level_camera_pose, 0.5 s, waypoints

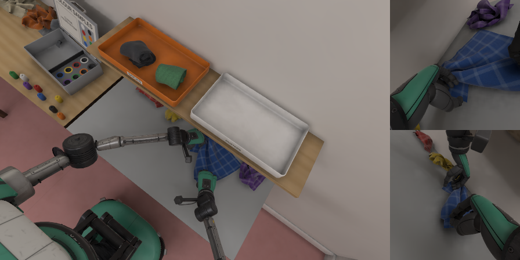R 133 939 171, 4 98 20, 14 -20 97, 0, tips 17 45 122, 22 57 126, 5 53 125, -13 48 121, -28 50 109. L 109 954 331, 2 100 0, -91 1 -42, 30, tips 15 -25 124, 21 -69 125, 4 -69 125, -13 -70 122, -27 -72 110. Base. Camera 978, 10 91 40, 99 -11 0
R533735293504598520514480597000t500500500i500500500m500500500r500500500l500500500 L527739333502600500409501458030t500500500i500500500m500500500r500500500l500500500 B500500500

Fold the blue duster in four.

Rt505534478i498474487m500488494 L527740333502600500409501458030t500500501i501499500
